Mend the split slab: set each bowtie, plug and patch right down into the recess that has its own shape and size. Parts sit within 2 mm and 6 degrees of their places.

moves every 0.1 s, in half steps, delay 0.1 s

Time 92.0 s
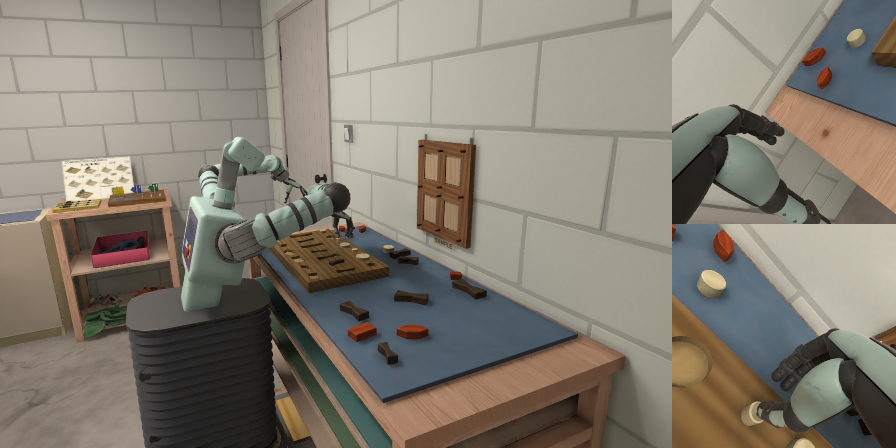C516 R502626655499600501592500538022t513522604i517557606m504557605e494570572 L450608741500600499401500486080t513510603i518411604m503410605e357571718

R504516497t499499500
R504518497
R504520499
R504524499
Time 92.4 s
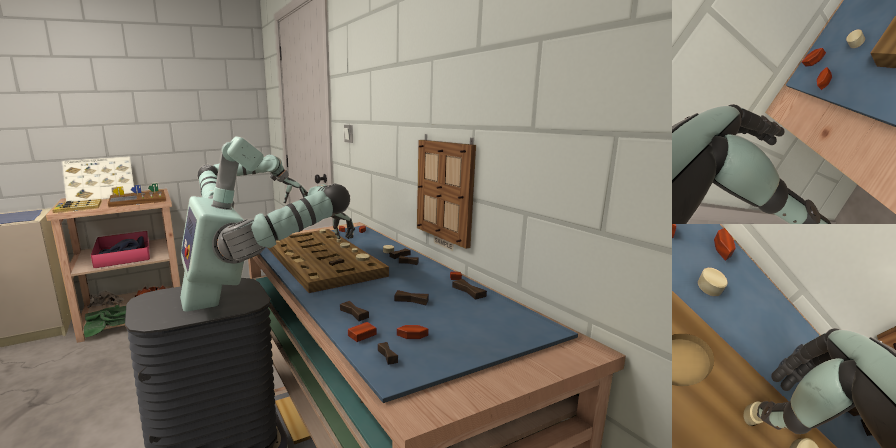C516 R502627655499600501592500538023t513522604i517557606m504557605e495572572 L449608740500600499401500486080t513510603i518411604m503410605e357571718

hold
Rt500500501
hold
hold
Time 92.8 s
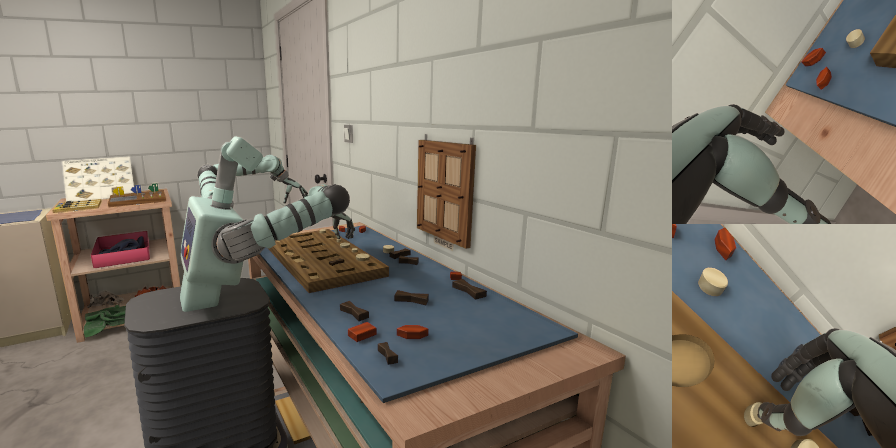C516 R502627655498600501592501538023t512521604i517557606m504557605e495572573 L449608740500600499401500486080t513510603i518411604m503410605e357571718

R508496486t500494502i500505500m500505500
R513474471499498496500t500493502
R522466443501490496500t499493501
R528472411502484498500t500498499
